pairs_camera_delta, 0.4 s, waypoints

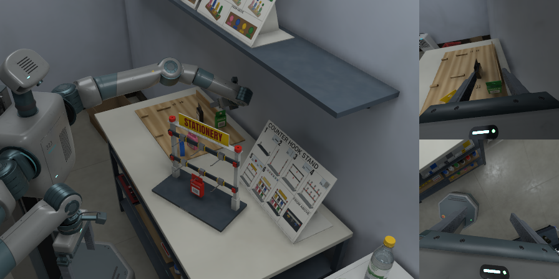R -359 357 1170, 0 80 60, -12 59 -80, 128. L 51 -181 2050, -37 3 93, 89 -27 37, 77. Base. Camera 1999, 0 -80 -60

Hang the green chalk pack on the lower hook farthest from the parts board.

R: position x=+0 y=+0 z=+0 | L: position x=+6 y=+75 z=+64 rotation rx=+0.1 ry=+0.7 rz=+0.1 | base forward=+0 left=+0 turn_left=+0.0
